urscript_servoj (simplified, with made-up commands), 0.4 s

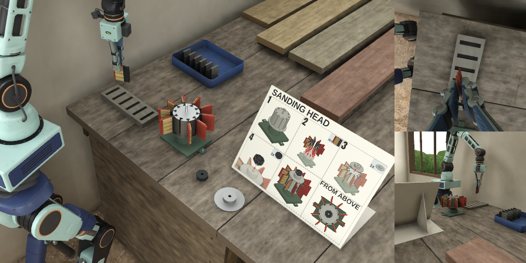R joints 13 18 7 114 -2 49 -107, 450 -46 187, -1 2 -100, 98 20 -1, 8. Torso joints 365. Base. Camera -578 -928 1105, 65 35 -68, 50 -87 3
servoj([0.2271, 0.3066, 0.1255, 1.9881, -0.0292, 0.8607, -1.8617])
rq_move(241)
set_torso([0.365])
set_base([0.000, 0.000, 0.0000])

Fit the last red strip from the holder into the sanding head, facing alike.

servoj([0.2072, 0.2707, -0.0459, 2.0048, 0.0342, 0.8824, -1.2078])
rq_move(255)
